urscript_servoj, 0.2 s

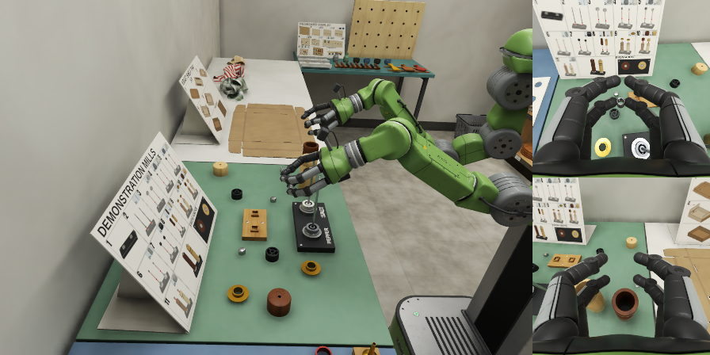R joints 16 -8 54 89 45 -88 101, 658 -277 1015, 90 8 -44, 8 -100 0, 35, tips 18 -26 147, 18 25 146, -18 26 147, -18 -26 147. L joints -8 4 81 36 19 -73 111, 753 105 1029, 84 -10 -53, -12 -99 0, 4, tips 18 11 145, 18 -9 145, -18 -13 146, -18 12 146. Torso joints 603. Base. Camera 845 821 1480, -4 -85 -52, -100 2 5
servoj([0.2738, -0.1329, 0.9435, 1.5573, 0.7829, -1.5330, 1.7644]) # right
rq_move(185) # right
set_thumb([0.018, -0.026, 0.147]) # right
set_index([0.018, 0.025, 0.146]) # right
set_middle([-0.018, 0.026, 0.147]) # right
set_ring([-0.018, -0.026, 0.147]) # right
servoj([-0.1427, 0.0621, 1.4074, 0.6274, 0.3316, -1.2676, 1.9431]) # left
rq_move(247) # left
set_thumb([0.018, 0.011, 0.145]) # left
set_index([0.018, -0.009, 0.145]) # left
set_middle([-0.018, -0.013, 0.146]) # left
set_ring([-0.018, 0.012, 0.146]) # left
set_torso([0.603])
set_base([0.000, 0.000, 0.0000])

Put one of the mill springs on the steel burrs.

servoj([0.2739, -0.1359, 0.9567, 1.5492, 0.7837, -1.5357, 1.7660]) # right
set_ring([-0.018, -0.025, 0.147]) # right
servoj([-0.2396, -0.0040, 1.5044, 0.6858, 0.2354, -1.4015, 2.1258]) # left
rq_move(248) # left
set_middle([-0.018, -0.009, 0.145]) # left
set_ring([-0.018, 0.009, 0.145]) # left
set_torso([0.601])
